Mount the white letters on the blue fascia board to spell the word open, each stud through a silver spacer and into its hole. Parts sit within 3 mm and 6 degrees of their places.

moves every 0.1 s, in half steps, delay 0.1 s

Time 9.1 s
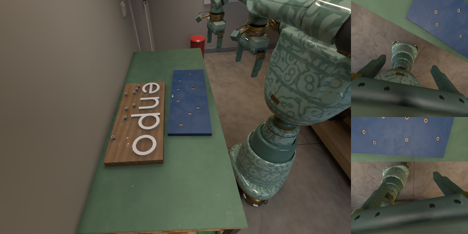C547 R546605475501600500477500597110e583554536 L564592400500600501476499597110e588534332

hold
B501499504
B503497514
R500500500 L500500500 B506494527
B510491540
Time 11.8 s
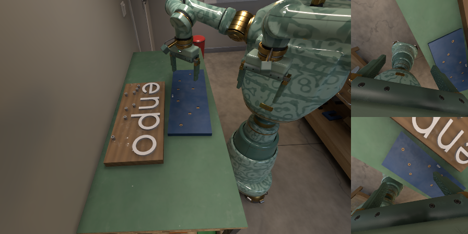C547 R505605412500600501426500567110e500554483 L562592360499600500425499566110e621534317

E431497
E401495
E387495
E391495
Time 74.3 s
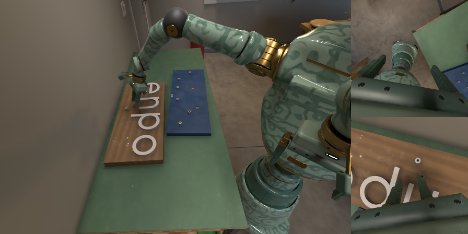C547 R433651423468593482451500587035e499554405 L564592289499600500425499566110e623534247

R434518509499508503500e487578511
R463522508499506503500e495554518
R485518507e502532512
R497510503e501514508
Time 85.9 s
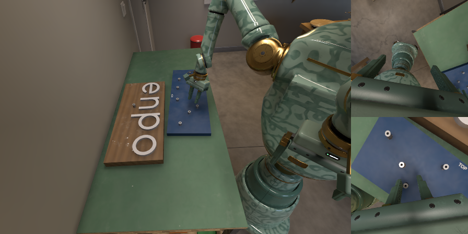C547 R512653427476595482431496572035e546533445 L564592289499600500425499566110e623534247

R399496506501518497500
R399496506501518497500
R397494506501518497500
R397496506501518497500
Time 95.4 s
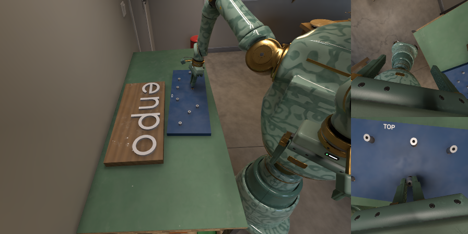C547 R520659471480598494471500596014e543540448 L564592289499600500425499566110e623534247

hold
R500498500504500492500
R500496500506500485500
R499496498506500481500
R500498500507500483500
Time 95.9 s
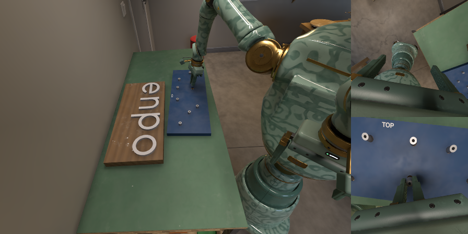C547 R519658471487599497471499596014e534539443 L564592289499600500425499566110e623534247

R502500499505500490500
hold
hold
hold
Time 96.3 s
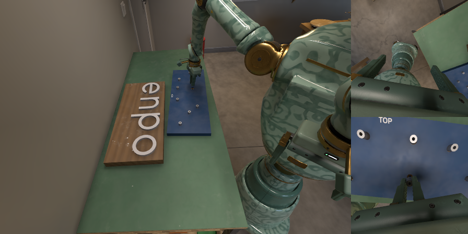C547 R519658471493600500471498596014e531539441 L564592289499600500425499566110e623534247

R501510502507500502500
R501520502514500504500
R503524501516500505500
R503520501514500504500
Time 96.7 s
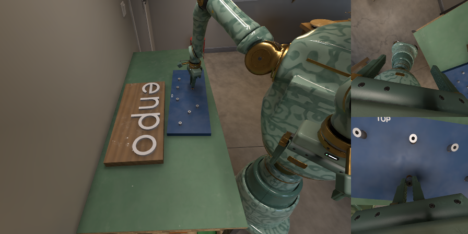C547 R519661471491599506471492595014e534540443 L564592289499600500425499566110e623534247

R500516500
R499514498
R501508496
R503504495
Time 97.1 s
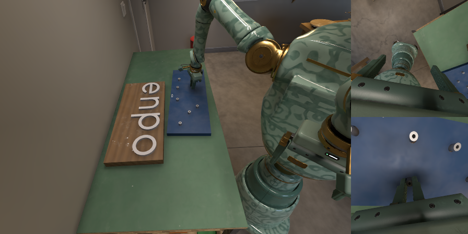C547 R520665471490599511471487595014e535542445 L564592289499600500425499566110e623534247

R501506497486500496500
R500506500477500493500
R498506501484500495500
R498506501
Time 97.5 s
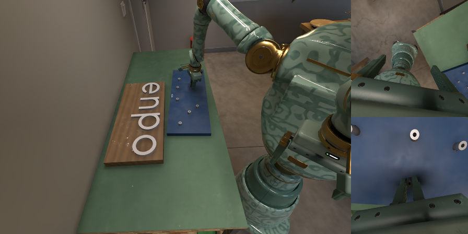C547 R520665471493600500471498596014e530545443 L564592290499600500425499566110e623534247

hold
hold
hold
hold
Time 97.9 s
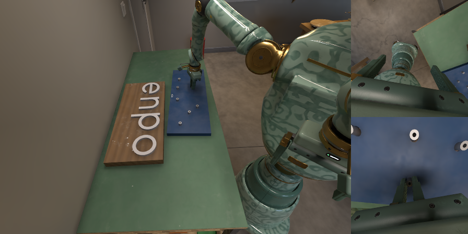C547 R520665471493600500471498596014e530545443 L564592289499600500425499566110e623534247

R498490501
R498476501
R498464501
R499462498
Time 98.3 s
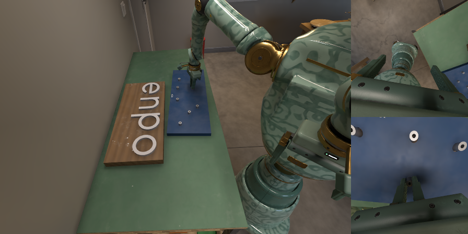C547 R519662471493600500471498596014e530541441 L564592290499600500425499566110e623534247

R499474498
hold
hold
hold
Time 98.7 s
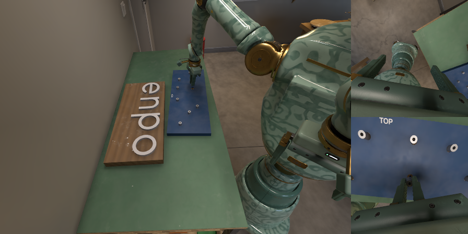C547 R519658471493600500471498596014e530539440 L564592289499600500425499566110e623534247

R502510499491500499500
R504522499484500495500
R503528501484500495500
R501524502488500496500
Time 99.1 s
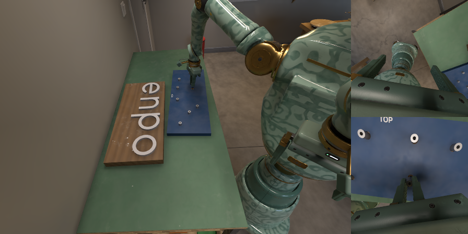C547 R520661471496600492471506595014e528545441 L564592289499600500425499566110e623534247

R500518500
R500514500
R501508502
R499506504503500501500
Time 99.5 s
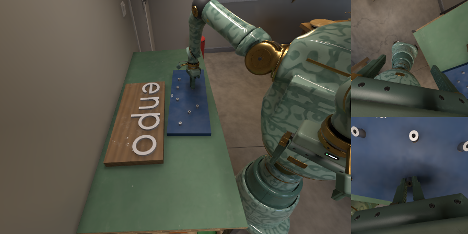C547 R520664471497599488471510595014e527548442 L564592289499600500425499566110e623534247

R499508504512500504500
R499510503523500505500
R501510502518500505500
R500512500
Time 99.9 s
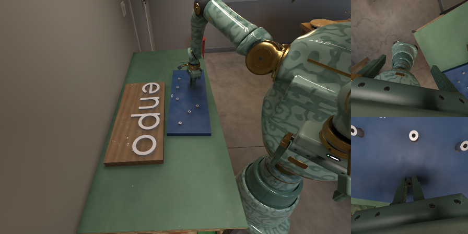C547 R520665471493600499471499596014e530545443 L564592289499600501425499566110e623534247

hold
hold
hold
R498498501
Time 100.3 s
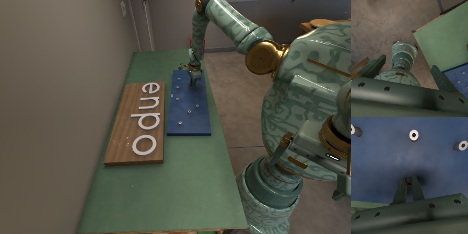C547 R520665471492600500471498596014e530545443 L564592289499600501425499566110e622534247

R498482501
R498466501
R499460498
R501474497
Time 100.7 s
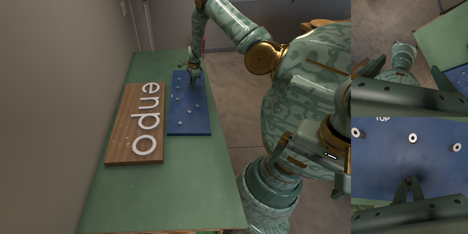C547 R519659471493600500471498596014e530540440 L564592289499600500425499566110e622534247

hold
hold
hold
R500498500
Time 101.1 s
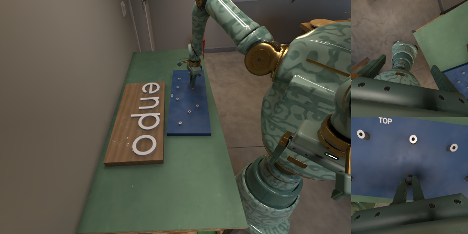C547 R519658471493600500471498596014e530539440 L564592290499600500425499566110e623534247

R500496500501500496500
R497496499502500487500
R499500498503500484500
hold
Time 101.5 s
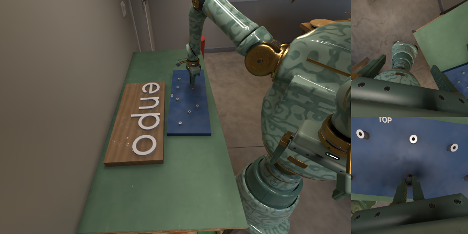C547 R519658471500600501471499596014e524540436 L564592289499600500425499566110e623534247

hold
hold
hold
R502510499493500498500
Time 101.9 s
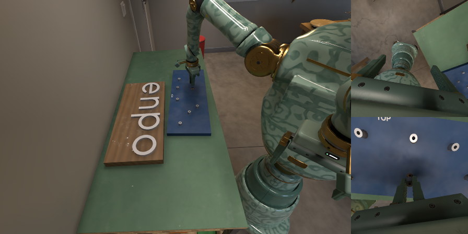C547 R519658471501600501471499596014e524540435 L564592290499600500425499566110e623534247

R504522501485500494500
R505526503484500495500
R503522501486500496500
R502516499
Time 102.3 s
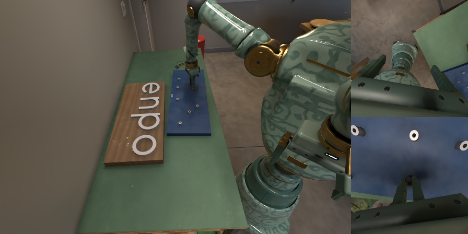C547 R520663471505599490471511595014e522548438 L564592290499600500425499566110e623534247

R502512499
R499508503
R499504504503500501500
R501502502512500504500
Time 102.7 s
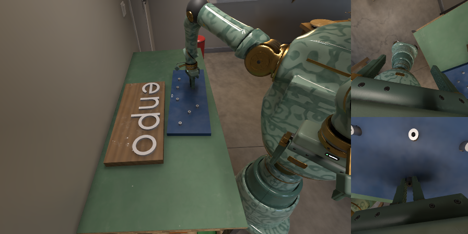C547 R520665472505599491471510595014e521550438 L564592289499600500425499566110e623534247

R502502499521500508500
R501502497516500505500
R501504497
hold
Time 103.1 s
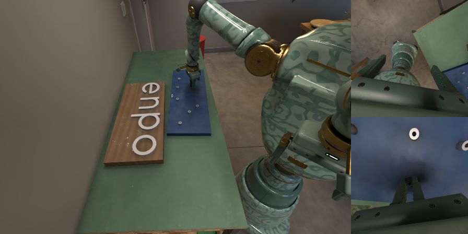C547 R520666471501600501471499596014e523547438 L564592289499600500425499566110e623534247

hold
hold
R500502500500500500518
hold
hold
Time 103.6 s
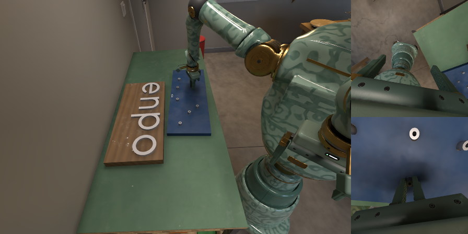C547 R520666471501600501471499596032e523547438 L564592289499600500425499566110e623534247

hold
R502496499
R502488499
R500476500
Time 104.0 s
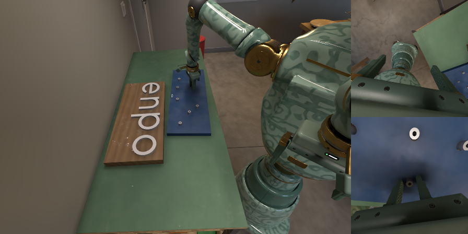C547 R520665471501600501471499596032e523546438 L564592289499600500425499566110e623534247

R497458499500498500500e509466489
R491446497500494500503
R469452483500486500500
R446466465500476500500
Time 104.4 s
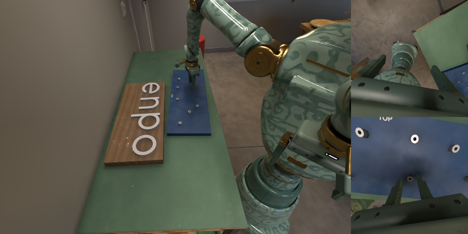C547 R517655470501600501466499594035e523538434 L564592289499600500425499566110e623535247

R427484450500466500500
R416494441498458501500
R413496434498456501500
R416496429499456503500
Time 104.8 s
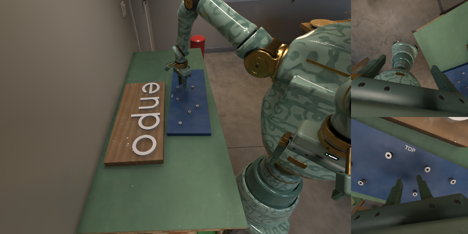C547 R499653457501600501440500580035e516536425 L564592289499600500425499566110e623535247

R423498424499454503500
R428498421499452503500
R432496415499452503500
R435496412498452501500
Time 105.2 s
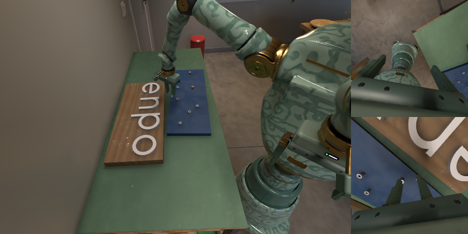C547 R483653440500600501416499554035e511536415 L564592289499600500425499566110e623535247

R442496405500450500500
R449496403501450502500
R458496398499450503500
R466494397498452501500
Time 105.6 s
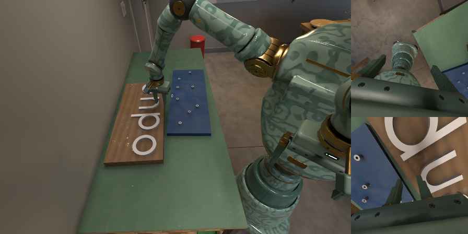C547 R471653419500600501402500519035e506536404 L564592289499600500425499566110e623535247

R474494395498452501500
R480496393498452501500
R485496391498452501500
R494496391498454501500
